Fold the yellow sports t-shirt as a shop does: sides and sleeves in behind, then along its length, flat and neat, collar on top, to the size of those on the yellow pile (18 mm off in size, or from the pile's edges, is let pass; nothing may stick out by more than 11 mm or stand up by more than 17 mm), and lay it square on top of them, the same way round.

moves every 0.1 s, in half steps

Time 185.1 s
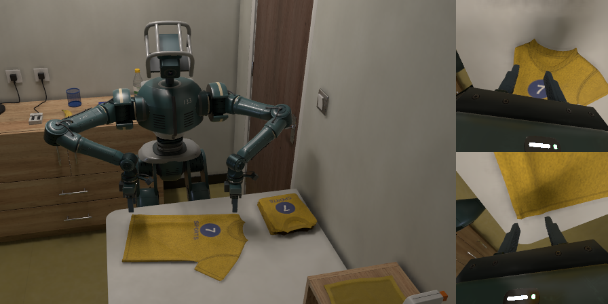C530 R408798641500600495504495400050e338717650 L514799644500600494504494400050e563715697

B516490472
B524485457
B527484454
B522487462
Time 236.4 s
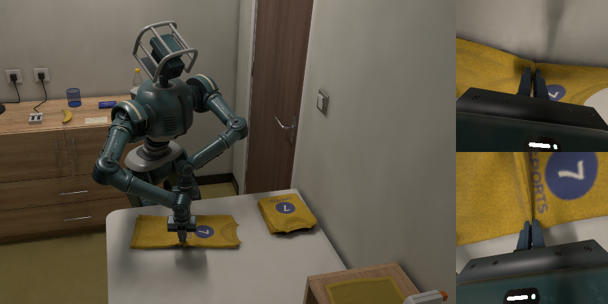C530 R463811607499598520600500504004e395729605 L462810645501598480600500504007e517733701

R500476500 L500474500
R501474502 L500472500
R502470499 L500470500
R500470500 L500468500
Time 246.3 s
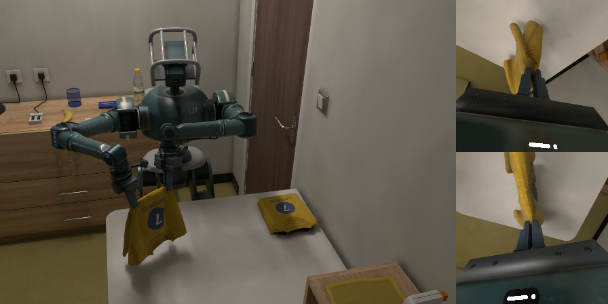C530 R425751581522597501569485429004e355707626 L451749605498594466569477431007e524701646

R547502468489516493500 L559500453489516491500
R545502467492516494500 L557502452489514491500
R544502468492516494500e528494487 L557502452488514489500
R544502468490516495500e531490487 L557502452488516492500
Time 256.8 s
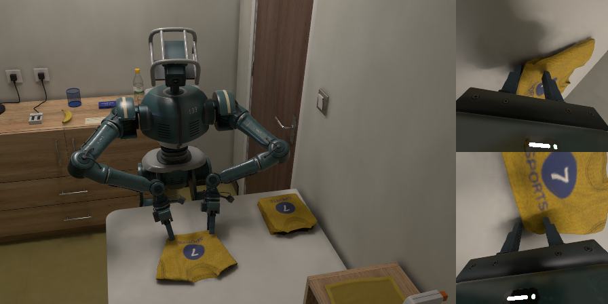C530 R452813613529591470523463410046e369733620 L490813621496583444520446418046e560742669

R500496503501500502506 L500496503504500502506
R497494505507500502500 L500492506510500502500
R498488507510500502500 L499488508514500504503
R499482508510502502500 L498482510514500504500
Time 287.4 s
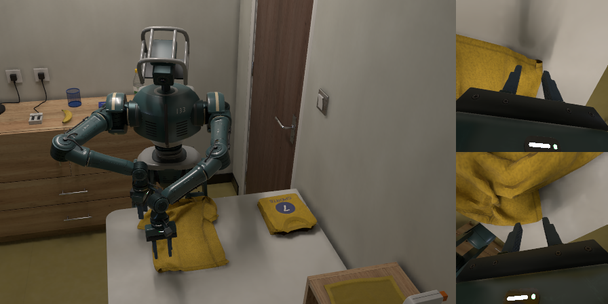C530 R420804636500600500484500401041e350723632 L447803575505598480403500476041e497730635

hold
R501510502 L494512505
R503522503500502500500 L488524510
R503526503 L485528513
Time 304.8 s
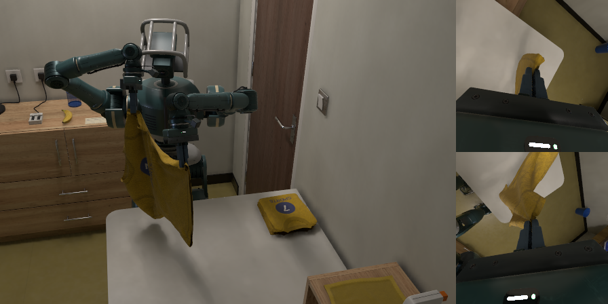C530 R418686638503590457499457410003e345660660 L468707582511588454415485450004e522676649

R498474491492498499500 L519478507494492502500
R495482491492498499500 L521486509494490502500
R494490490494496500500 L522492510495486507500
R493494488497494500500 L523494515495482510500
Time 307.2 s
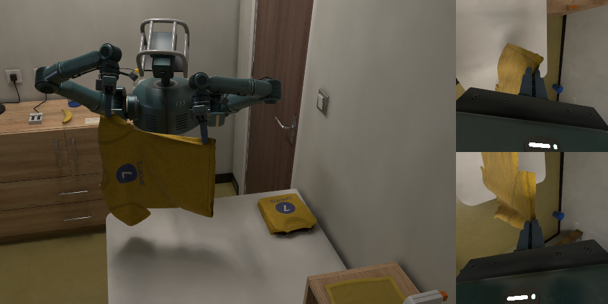C530 R399680617498584446525448418003e335667662 L484702614512587451486453413004e546674667

R488498489494496518500e506486510 L490500532499484508500
R487500490496496517500e505488512 L489500530496484508500
R488500492496496517500e503488510 L487500532496484508500
R488498492494496515500e503488510 L487498532499484508500
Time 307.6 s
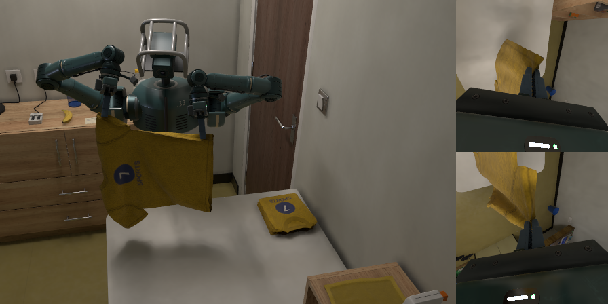C530 R396680614488581443535450421003e336664664 L482702622512586451502451413004e546672669

R493500495496498511500 L491500521500490506500
R496500498498500504500
R500500500
hold
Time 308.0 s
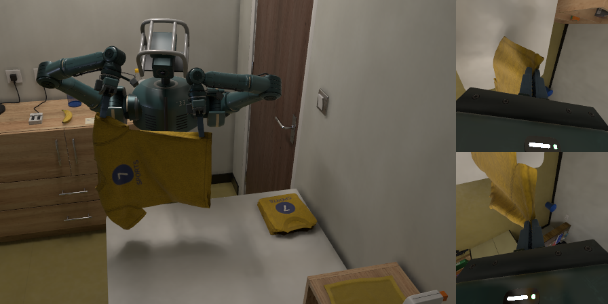C530 R395680614485580441538450422003e336663665 L481702624512587451507450413004e545671669

hold
hold
hold
hold
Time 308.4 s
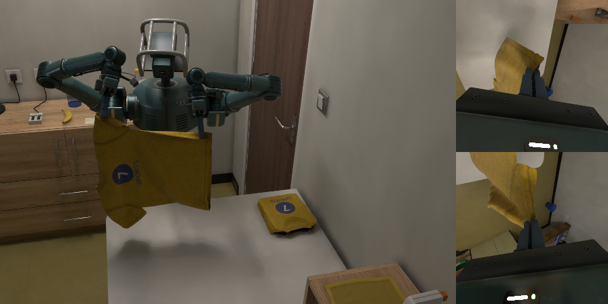C530 R396680614485580441538450422003e336663665 L481702624512587451506451413004e545671669

hold
hold
hold
hold
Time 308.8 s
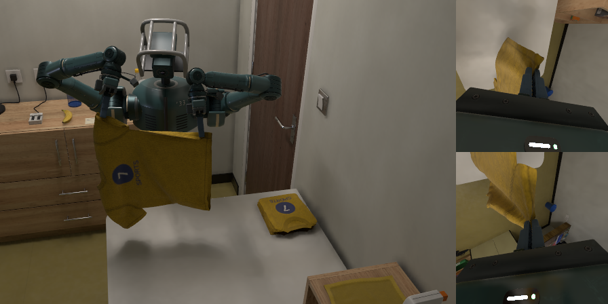C530 R396680614485580441538450422003e336663665 L481702624512587451506451413004e545671669

hold
hold
hold
hold
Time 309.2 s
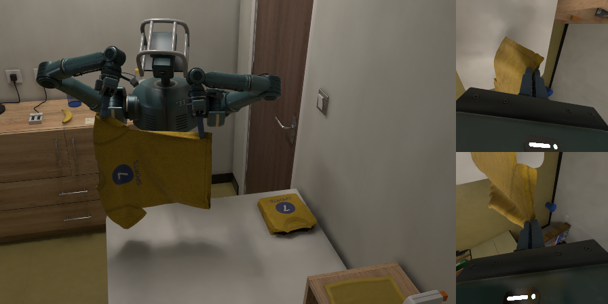C530 R396680614485580441538450422003e336663665 L481702624512587451506451413004e545671669

hold
hold
hold
hold
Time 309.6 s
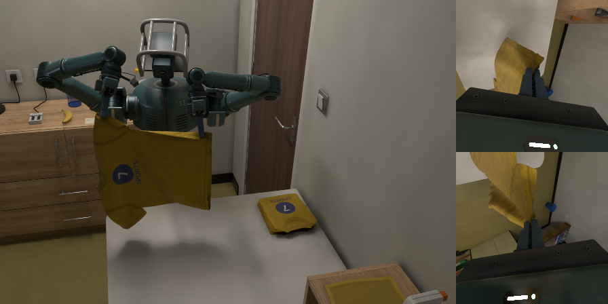C530 R396680614485580441538450422003e336663665 L481702624512587451506451413004e545671669

hold
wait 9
B498499501
B489497505
B476493511
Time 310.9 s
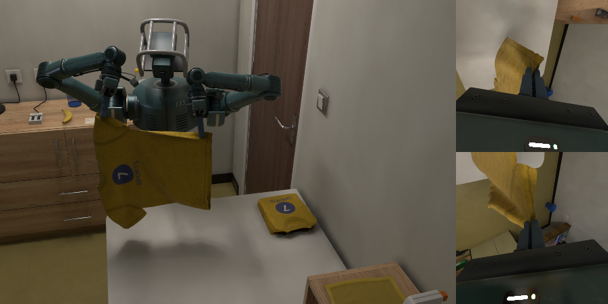C530 R396680614485580442538450422003e336663666 L481703625512587452507451413004e545671671

B462488518
B452484523
B445482526
B442481527
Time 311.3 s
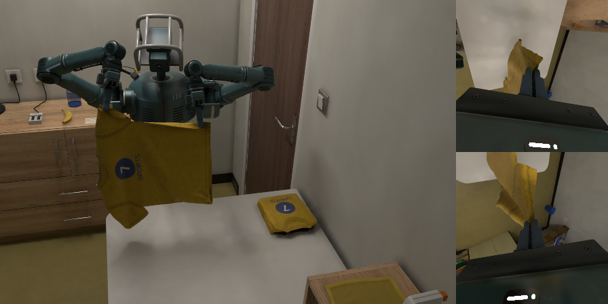C530 R394680631489580440543450425003e332663678 L478702647515587452512451414004e540671696

B442481527
B447483525
B456486521
B468490515
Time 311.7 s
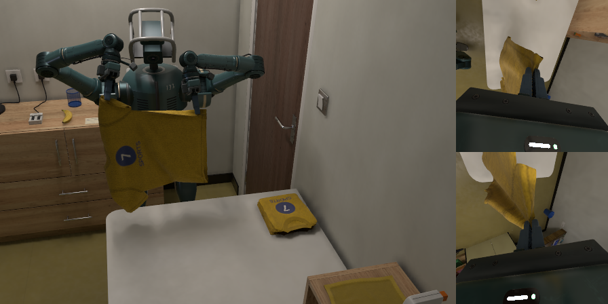C530 R391680649493579440548450428003e325663692 L474702671518586453518450415004e532671725

B481494509
hold
hold
hold
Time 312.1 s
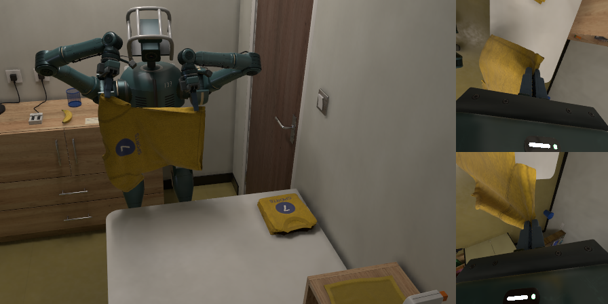C530 R390680654494579440549450429003e324663695 L473702677519587454520450415004e530671731

hold
hold
hold
hold
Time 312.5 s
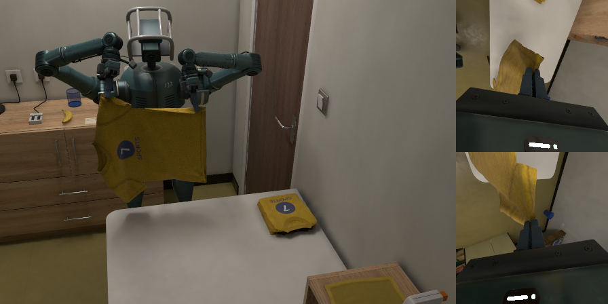C530 R390680654494580440549450429003e324663694 L473702677519587454520450415004e530671731

hold
hold
hold
hold
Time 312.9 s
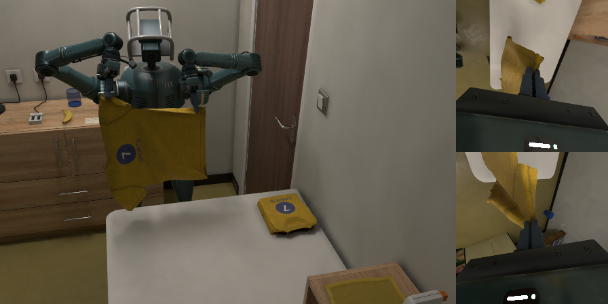C530 R391680654494580440549450429003e324663694 L473702677519587454520450415004e530671731

hold
hold
hold
hold
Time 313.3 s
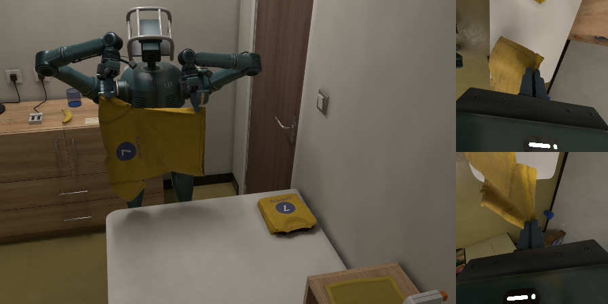C530 R391680654494580440549450429003e324663695 L473702677519587454520450415004e530671731

hold
hold
hold
hold
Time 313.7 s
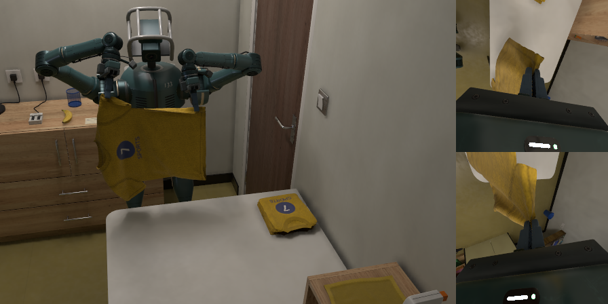C530 R391680654494580440549450429003e324663695 L473702677519587454520451415004e530671731

hold
hold
hold
hold
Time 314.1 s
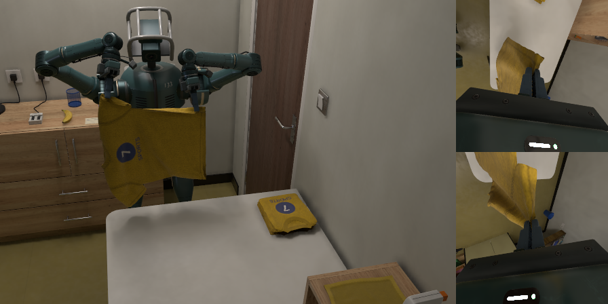C530 R391680654494580440549450429003e324663695 L473702677519587454520451415004e530671731

hold
hold
hold
hold
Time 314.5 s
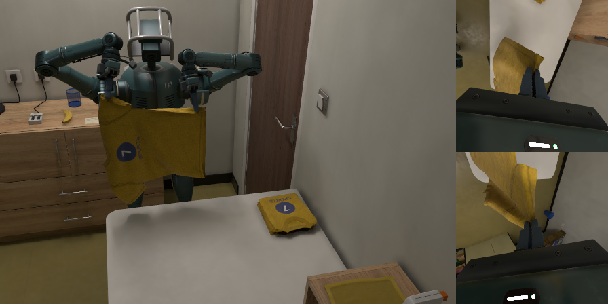C530 R391680654494580440549450429003e324663695 L473702677519587454520451415004e530671731

hold
hold
hold
hold
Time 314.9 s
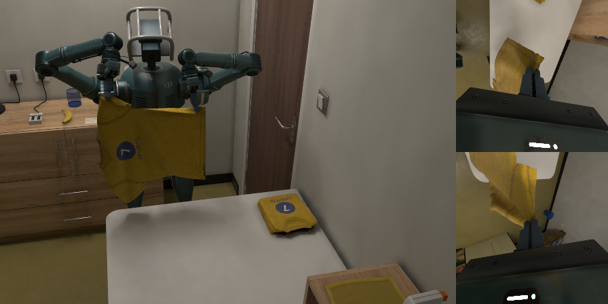C530 R391680654494580440549450429003e324663694 L473702677519587454520451415004e530671731

hold
hold
hold
hold
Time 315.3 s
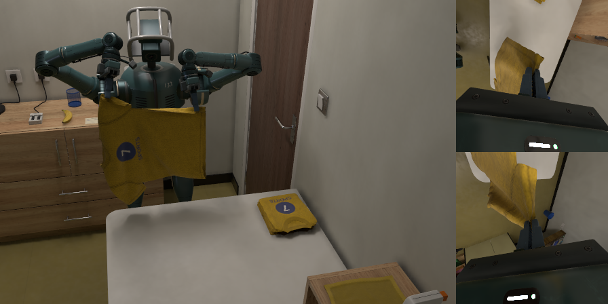C530 R391680654494580440549450429003e324663694 L473702677519587454520451415004e530671731

hold
hold
hold
hold
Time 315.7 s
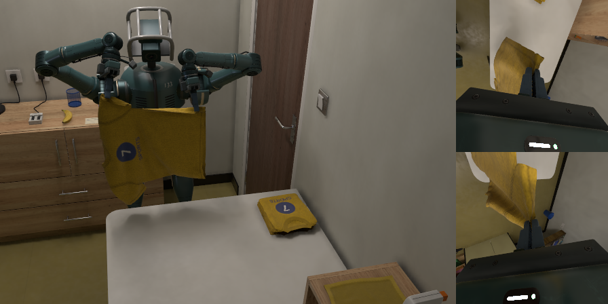C530 R391680654494580440549450429003e324663694 L473702677519587454520451415004e530671731

hold
hold
hold
hold
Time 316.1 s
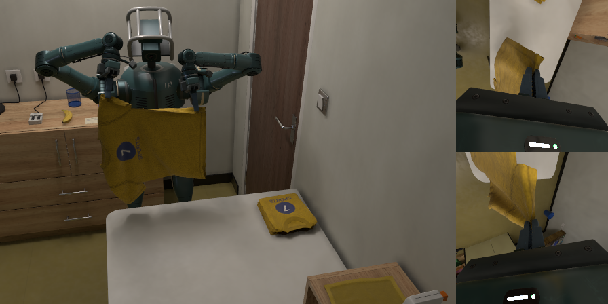C530 R391680654494580440549450429003e324663694 L473702677519587454520451415004e530671731

hold
R494512521501506502500 L497512515500500503500
R487522540501512502500 L492524531498502504500
R486526546501514502500 L491528533498504507500
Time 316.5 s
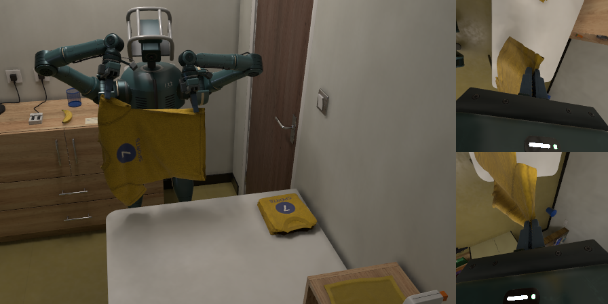C530 R389683659491580440546450426003e323663695 L472705681517586453520450416004e531672732

R487526537504516502500 L493526526498502507500
R489528525504516502500 L496528517498502507500
R494526515504514502500 L498528510500502506500
R500524503503508500500 L500526500
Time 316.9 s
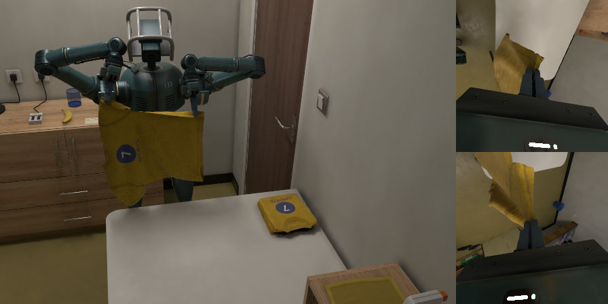C530 R387689664484581444538452421003e323662696 L471711684512587452521450416004e534675734

R502524490 L504526492
R505526478 L506526482
R507526471 L507524474
R509524467e508504488 L507524468
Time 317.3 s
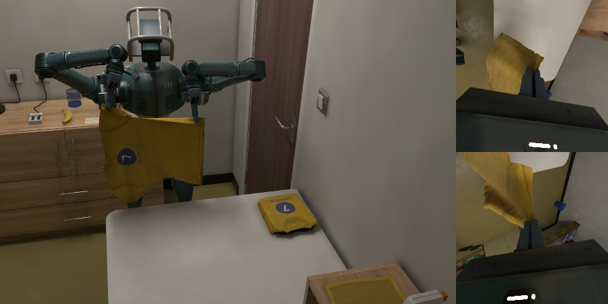C530 R388694660484581444538453420003e324664693 L472716681512587452521450416004e535678733

R509522464e508504488 L509524467
R507524462e508508485 L509524467
R509526464500500500500 L509524467
R507526465 L508526469
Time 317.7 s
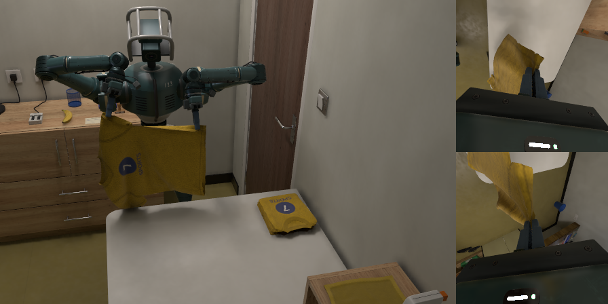C530 R390700651484582445538453420003e325666690 L474722673512587452521450416004e535681730

R509526467 L508528472
R507528468500498500500 L508528472
R507528468502498499500 L508526469
R507528468502498499500 L507528471
